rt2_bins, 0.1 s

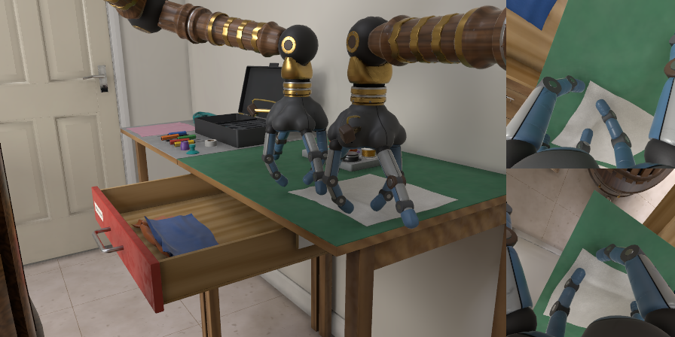R 543 -64 858, -3 0 -100, 37 93 -1, 195, tips 0 -147 156, 27 0 178, 0 136 163, -28 0 179. L 566 141 857, -3 1 -100, 37 93 -1, 195, tips 0 147 156, 27 0 179, 0 -138 162, -28 0 179. Base. Camera -70 -560 1134, 58 78 -26, 80 -60 -3

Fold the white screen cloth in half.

0 134 127 128 128 128 128 0 128 128 128 128 128 128 128 128 128 128 128 128 134 127 128 127 127 128 0 128 128 128 128 128 128 128 128 128 128 128 128 128 128 128
